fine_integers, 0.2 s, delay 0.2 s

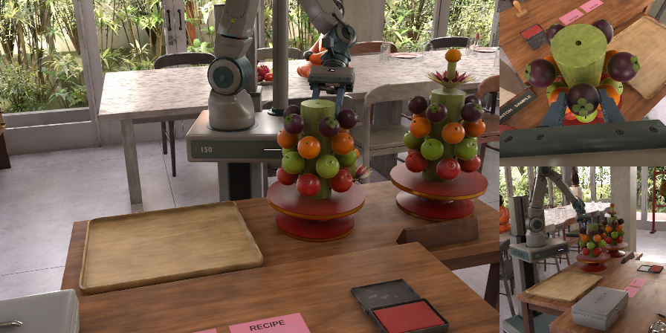R 334 269 278, 68 -21 -70, -29 -96 0, 47. Base. Camera 1507 183 590, -93 -8 -37, -8 100 -2
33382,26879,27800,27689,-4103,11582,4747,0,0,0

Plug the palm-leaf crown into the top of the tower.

32956,26943,28315,27688,-4107,11578,6447,-8,0,1
